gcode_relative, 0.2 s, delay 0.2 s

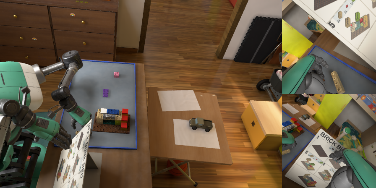R 423 -206 1033, 0 0 -100, 100 0 0, 96, tips 15 -12 123, 21 106 124, 4 106 125, -13 107 122, -28 104 102. L 492 -18 834, 0 1 -100, -91 40 0, 50, tips 15 -3 124, 15 -91 125, 6 -43 74, -10 -40 66, -21 -39 59. Base. Camera 648 -717 1821, 10 70 -71, 99 -3 11

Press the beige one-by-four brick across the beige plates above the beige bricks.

T2 G91 G1 X0.0 Y0.0 Z0.0 A0.0 B0.0 C0.0 S50.1
